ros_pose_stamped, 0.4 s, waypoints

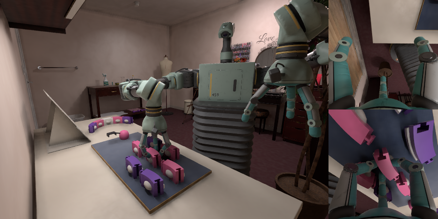R 509 -231 59, 0 0 -100, -8 -100 0, 30, tips 0 -21 144, 24 14 146, -18 7 143. L 547 145 232, 0 0 -100, 0 -100 0, 142, tips 0 82 147, 71 -41 147, -71 -41 147. Base. Camera 1026 6 356, -91 -35 -22, -35 94 -2
right_pose: {position: {x: 0.5090, y: -0.2311, z: 0.0590}, orientation: {x: -0.999, y: 0.043, z: 0.002, w: 0.000}}
right_gripper: {position: 0.0297}
right_thumb: {thumb_x: 0.0000, thumb_y: -0.0213, thumb_z: 0.1442}
right_index: {index_x: 0.0239, index_y: 0.0144, index_z: 0.1460}
right_middle: {middle_x: -0.0179, middle_y: 0.0073, middle_z: 0.1433}
left_pose: {position: {x: 0.5468, y: 0.1449, z: 0.2319}, orientation: {x: -1.000, y: 0.000, z: 0.001, w: 0.001}}
left_gripper: {position: 0.1421}
left_thumb: {thumb_x: 0.0000, thumb_y: 0.0820, thumb_z: 0.1466}
left_index: {index_x: 0.0711, index_y: -0.0411, index_z: 0.1465}
left_middle: {middle_x: -0.0711, middle_y: -0.0410, middle_z: 0.1465}
base: {forward: 0.0000, left: 0.0000, turn_left: 0.000}

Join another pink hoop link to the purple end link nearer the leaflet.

right_pose: {position: {x: 0.4982, y: -0.2625, z: 0.1204}, orientation: {x: -0.993, y: 0.119, z: -0.001, w: -0.003}}
right_gripper: {position: 0.0149}
right_thumb: {thumb_x: 0.0000, thumb_y: -0.0132, thumb_z: 0.1410}
right_index: {index_x: 0.0067, index_y: -0.0010, index_z: 0.1371}
right_middle: {middle_x: -0.0072, middle_y: 0.0109, middle_z: 0.1414}
left_pose: {position: {x: 0.5467, y: 0.1449, z: 0.2321}, orientation: {x: -1.000, y: 0.000, z: 0.000, w: 0.000}}
